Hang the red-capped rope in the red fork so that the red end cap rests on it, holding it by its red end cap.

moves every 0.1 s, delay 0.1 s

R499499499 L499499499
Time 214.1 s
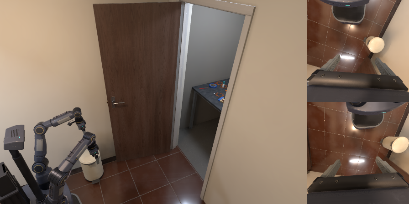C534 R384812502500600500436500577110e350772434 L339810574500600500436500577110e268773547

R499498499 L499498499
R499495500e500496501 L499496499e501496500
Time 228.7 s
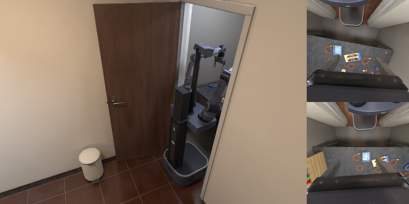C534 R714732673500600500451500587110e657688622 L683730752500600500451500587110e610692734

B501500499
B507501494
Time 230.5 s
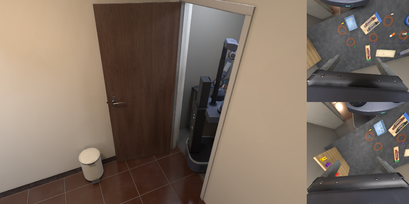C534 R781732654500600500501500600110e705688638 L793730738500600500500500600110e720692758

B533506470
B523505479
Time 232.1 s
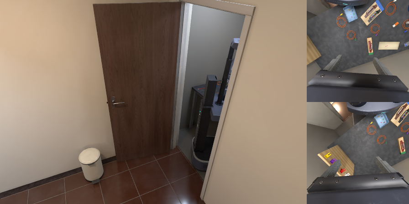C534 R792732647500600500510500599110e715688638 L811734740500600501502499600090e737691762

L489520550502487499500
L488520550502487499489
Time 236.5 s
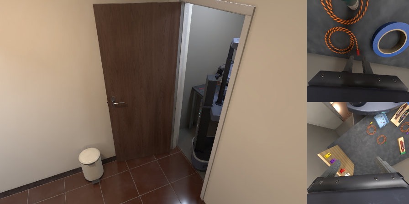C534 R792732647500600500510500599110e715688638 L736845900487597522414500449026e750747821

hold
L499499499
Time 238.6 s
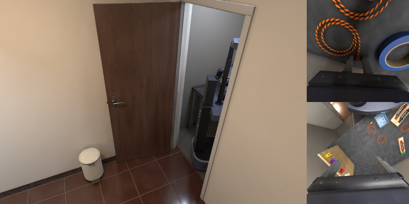C534 R792732647500600500510500599110e715688638 L734856902482597519428500430024e750759824

hold
hold
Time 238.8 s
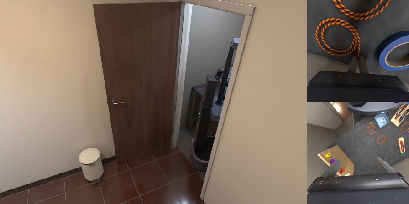C534 R792732647500600500510500599110e715688638 L735856902482597519428500430008e750760824

hold
hold
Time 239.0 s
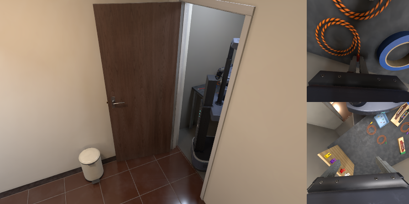C534 R792732647500600500510500599110e715688638 L735856902482597519428500430008e750760824

hold
L500493499
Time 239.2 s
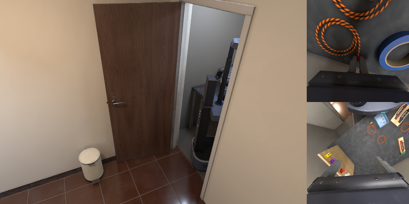C534 R792732647500600500510500599110e715688638 L734856902482597519428500430008e750760824

L501485500
L503474501e505487494
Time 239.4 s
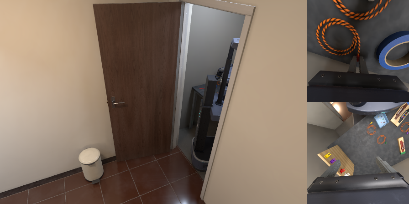C534 R792732647500600500510500599110e715688638 L735854902482597519428500430008e750759824

L504466501
L506455501502502502500
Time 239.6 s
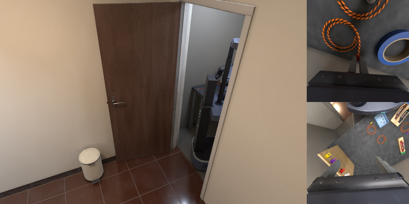C534 R792732647500600500510500599110e715688638 L736849903482597519428500430008e751756823

L506448502503505504500
L508440503506508505500
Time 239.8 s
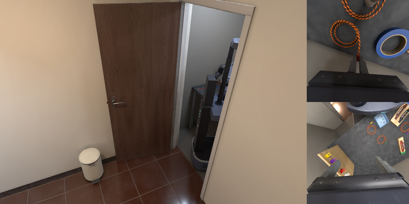C534 R792732647500600500510500599110e715688638 L737839903481596521427500432008e752751821

L509434504508509506500
L509432503511510508500
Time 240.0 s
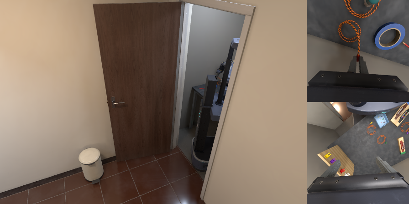C534 R792732647500600500510500599110e715688638 L739826904479594527423501437008e754743817

L509432503513510510500
L508433502517511510500
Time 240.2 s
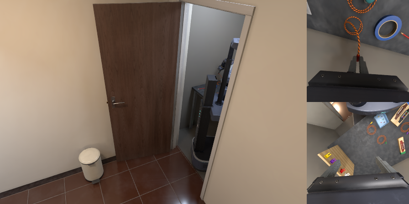C534 R792732647500600500510500599110e715688638 L741811905476590536418501443008e757734811

L508434502520512508500
L506441501522512506500
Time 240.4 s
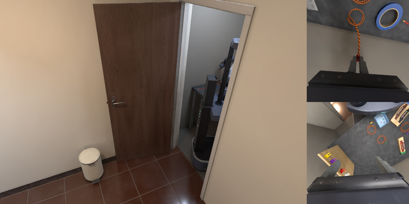C534 R792732647500600500510500599110e715688638 L743797906473582550413502450008e759726804

L505446501523512504500
L504451500523512501500
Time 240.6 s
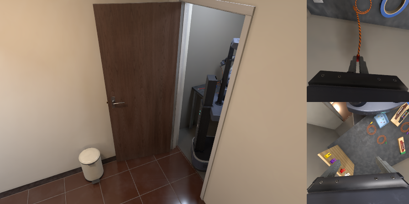C534 R792732647500600500510500599110e715688638 L745785906475572565409506459008e760719796

L503453499524512499500
L502456498525511497500
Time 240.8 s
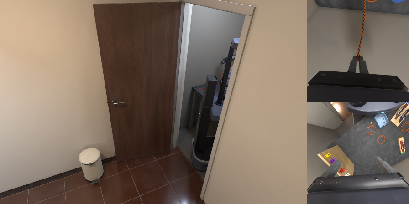C534 R792732647500600500510500599110e715688638 L746775906481560578406511469008e759713789

L502458498524511495500
L501459498524511494500
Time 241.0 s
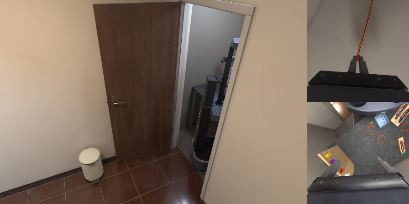C534 R792732647500600500510500599110e715688639 L746766906489546588404518479008e758709783

L500460498524511493500
L500460497524511491500
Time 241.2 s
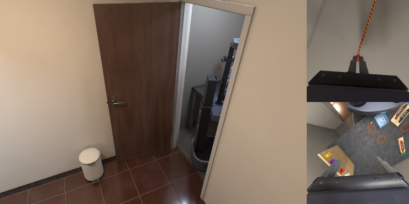C534 R792732647500600500510500599110e715688639 L747758905498531595404525490008e755705781

L500458496524511490500
L499455495523510491500
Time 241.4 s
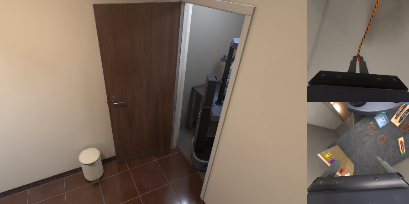C534 R792732647500600500510500599110e715688639 L747750905508514599405532503008e751702780

L500449495524510492500
L500445494523511491500
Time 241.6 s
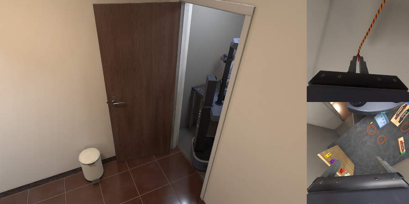C534 R792732647500600500510500599110e715688639 L747740904515496599408537516008e746700780

L499442493522512490500
L500439491521514490500
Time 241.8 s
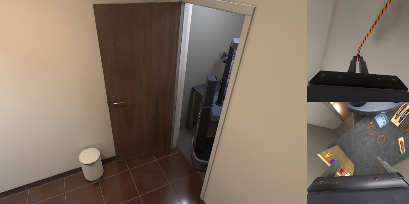C534 R792732647500600500510500599110e715688639 L747729903522479595413539529008e742699781

L501437489519516491500
L502432484518518491500e482495501
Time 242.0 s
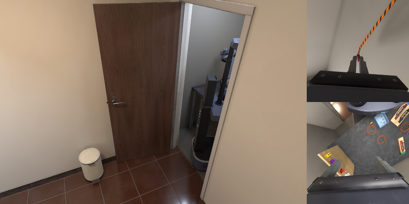C534 R792732647500600500510500599110e715688639 L748716901530464588419539544008e738698782

L503432479516520491500
L507435471514522494500
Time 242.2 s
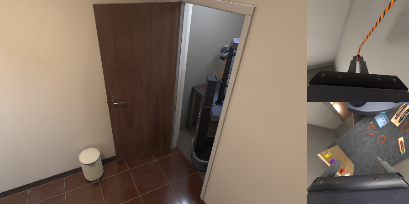C534 R792732647500600500510500599110e715688639 L749702898538451578429538559008e734696782

L510441462511524497500
L514452450510525498500
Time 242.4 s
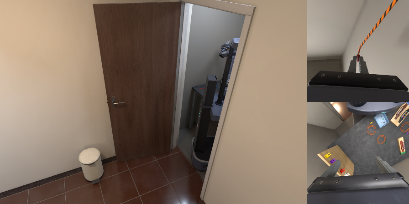C534 R792732647500600500510500599110e715688639 L751689892548443566440534573008e728694780

L517464439510525498500
L519478434510525499500
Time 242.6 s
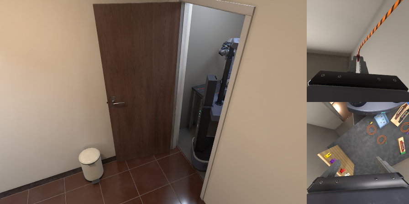C534 R792732647500600500510500599110e715688639 L754680881558438553455530584008e715692777

L521488429510525500500
L524497428511525500500
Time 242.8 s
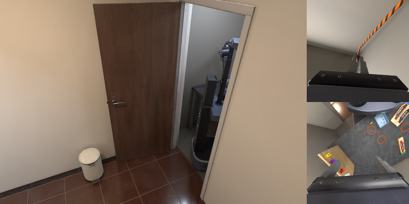C534 R791732647500600500510500599110e715688639 L758676867565434537471524593008e701692774

L525502427511526500500
L525506430510525500500
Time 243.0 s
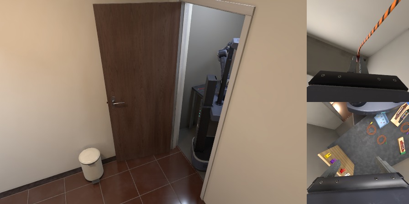C534 R792732647500600500510500599110e715688639 L763675852570432520488517598008e693693771

L525508431510524500500
L525510431509524501500
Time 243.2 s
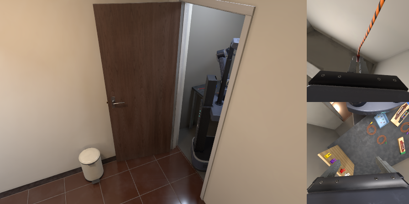C534 R792732647500600500510500599110e715688639 L768677837572431502506510599008e689694771

L525511431509523501500
L526512431509523501500
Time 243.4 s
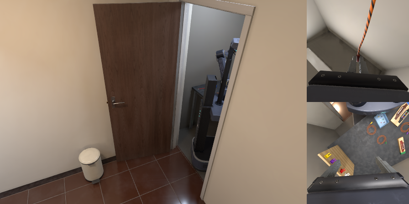C534 R792732647500600500510500599110e715688639 L773679823572432486523504597008e688694771

L527513432509522501500
L527513433508522501500
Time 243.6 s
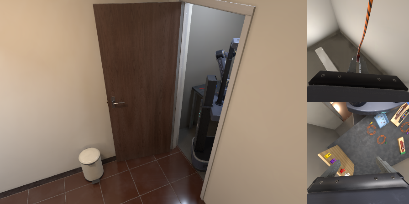C534 R792732647500600500510500599110e715688639 L779681809568433470538498592008e688695772

L526513434507521500500
L526513434507520500500
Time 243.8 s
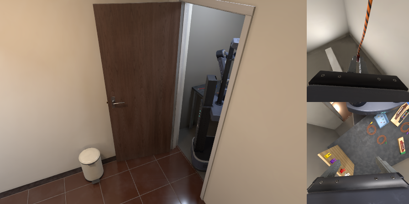C534 R792732647500600500510500599110e715688639 L785684795563436456552493585008e690694774

L526512436506519501500
L525511435506518501500
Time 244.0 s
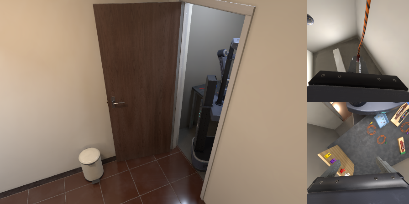C534 R792732647500600500510500599110e715688639 L790686781555438444564489576008e694694776

L524511436506517501500
L523510437505516501500
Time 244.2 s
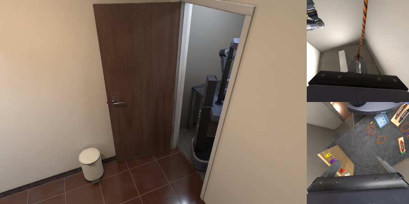C534 R792732647500600500510500599110e715688639 L796689768548441435573487567008e700693777

L523510435505516501500
L522509435505515501500
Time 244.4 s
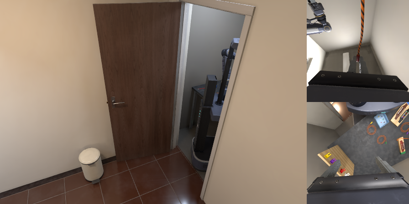C534 R792732647500600500510500599110e715688639 L801691754540444428581485557008e707692778

L521509437504514502500
L521508437504512502500
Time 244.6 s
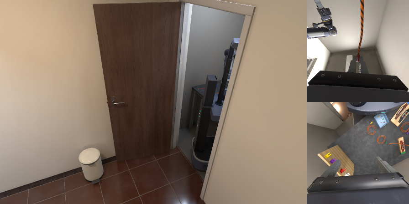C534 R792732647500600500510500599110e715688639 L806693741532447422587484547008e715692778

L519507437504511502500
L518506434504511502500
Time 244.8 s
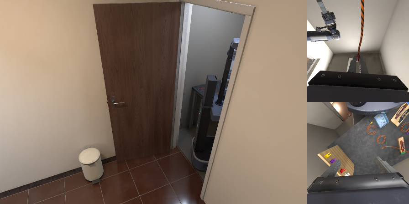C534 R792732647500600500510500599110e715688639 L811695728526449418591484538008e723692776

L518506435503510502500
L517507435503509502500
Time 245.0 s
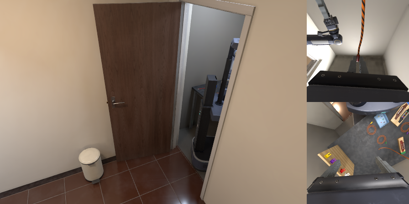C534 R792732647500600500510500599110e715688638 L815696714519452415594484530008e730692773

L516507436503507503500
L515509436504506503500
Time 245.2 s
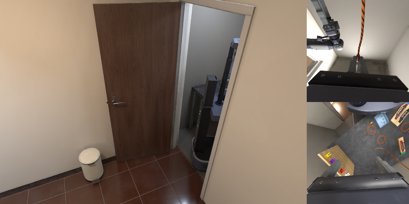C534 R792732647500600500510500599110e715688638 L819698700514454413596485523008e739693768

L515512435504506503500
L514515437504505503500
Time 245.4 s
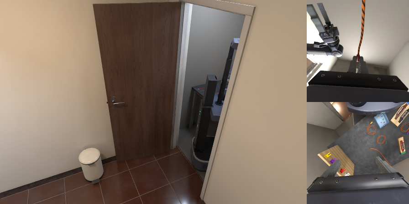C534 R792732647500600500510500599110e715688638 L822700686510456411597486518008e746694763

L513519437504504503500
L512525441504503503500
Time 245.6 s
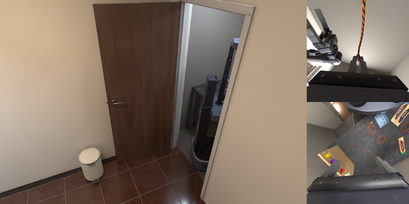C534 R792732647500600500510500599110e715688638 L825704672507459409598488513008e753697757

L511533445504502504500
L510542451505501504500
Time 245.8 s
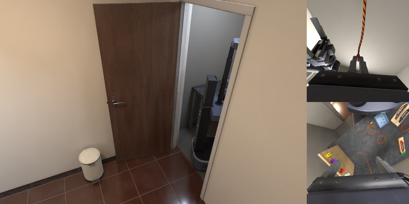C534 R792732647500600500510500599110e715688638 L828709660506462408599490511008e759700750

L508551456506500503500e523521466
L506557464506500503500e521522469
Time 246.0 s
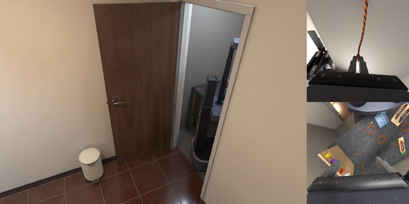C534 R792732647500600500510500599110e715688638 L830719649506465406599492509008e765704743

L503560471507499504500e519522474
L502564474507498504500e517523476
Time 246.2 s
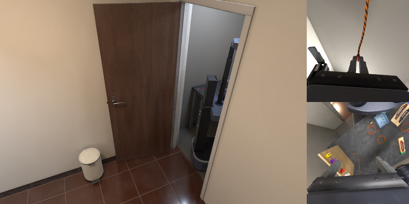C534 R792732646500600500510500599110e715688638 L831732642507470405599494509008e769709737

L499563476508496504500
L497560476508493504500
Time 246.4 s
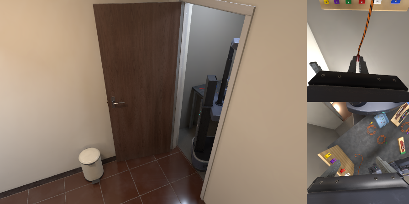C534 R792732646500600500510500599110e715688638 L832745636509475404599496510008e773713731

L495554476508490504500
L494547477507491503500
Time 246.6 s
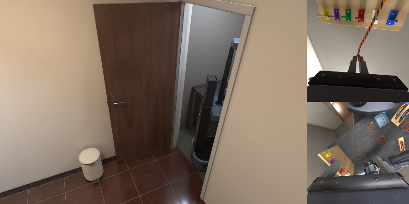C534 R792732646500600500510500599110e715688638 L831758631515481403599499516008e775717727

L493536479505493502500
L494526483503496501500
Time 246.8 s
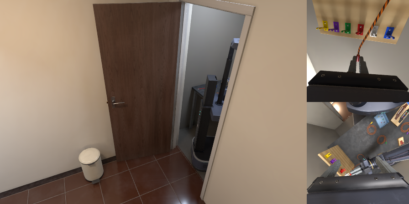C534 R792732646500600500510500599110e715688638 L830767626522486403598500522008e776720723

L495518486
L496510492
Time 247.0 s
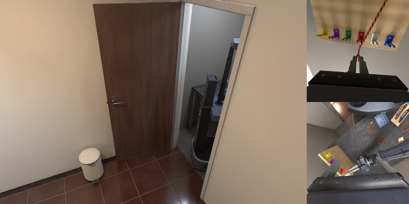C534 R792732646500600500510500599110e715688638 L829772622524488404597500524008e776723719

L497504497
hold
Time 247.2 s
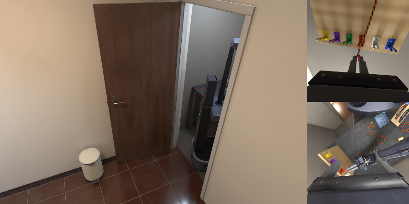C534 R792732646500600500510500599110e715688638 L829774621524488404597500524008e777725717

L499499500
hold
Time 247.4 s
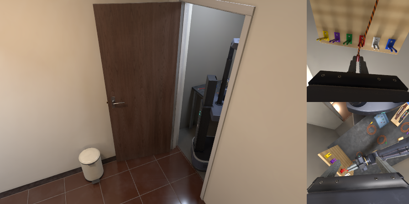C534 R792732646500600500510500599110e715688638 L828774621524488404597500524008e777725717

L499499501
hold
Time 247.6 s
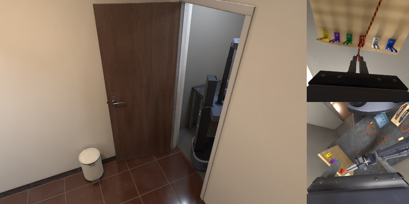C534 R792732646500600500510500599110e715688638 L829774620524488404597500524008e777725717

hold
L499499502
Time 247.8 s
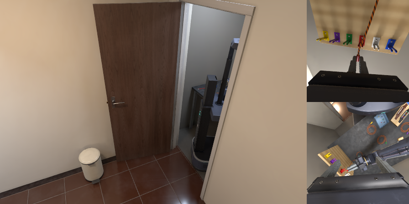C534 R792732646500600500510500599110e715688638 L828774621524488404597500524008e777725717

L499499503
hold
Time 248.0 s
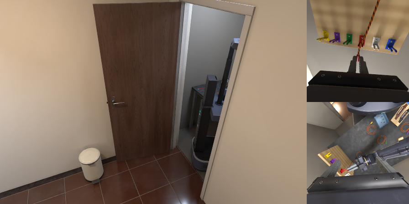C534 R792732646500600500510500599110e715688638 L828774621524488404597500524008e777725717

hold
hold
